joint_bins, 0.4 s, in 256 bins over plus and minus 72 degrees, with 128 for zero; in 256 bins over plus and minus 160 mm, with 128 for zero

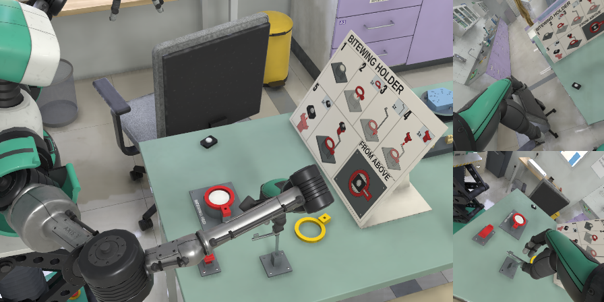R joints 134 72 -114 75 133 -92 -77, 497 -406 140, 0 -1 -100, 12 99 -1, 15, tips 15 32 124, 24 62 125, 6 62 125, -10 40 66, -21 39 59. L joints 120 52 -52 114 88 -115 57, 421 188 335, 0 0 -100, -100 0 0, 96, tips 15 12 123, 21 -106 124, 4 -106 125, -13 -107 122, -28 -104 102. Torso joints 177. Base. Camera 125 -1000 955, 31 68 -67, 91 -41 0

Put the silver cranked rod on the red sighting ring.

124 131 128 131 128 132 125 41 128 128 128 128 128 128 128 128 128 128 128 128 128 128 128 128 128 128 128 128 128 128 255 128 128 128 128 128 128 128 128 128 128 128 128 128 128 128 128 128 128 128
